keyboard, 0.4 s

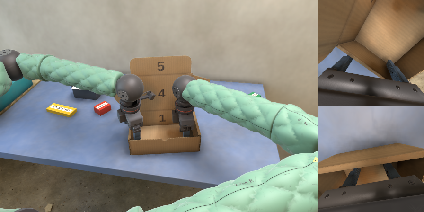R 74 651 729, 0 100 0, 9 0 -100, 65. L -121 616 723, -8 98 17, 41 19 -90, 96. Camera 1466, -2 57 82, 100 3 0

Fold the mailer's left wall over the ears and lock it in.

R> a1 f8 s1 L> a3 r2 s1 e5 j2 x1
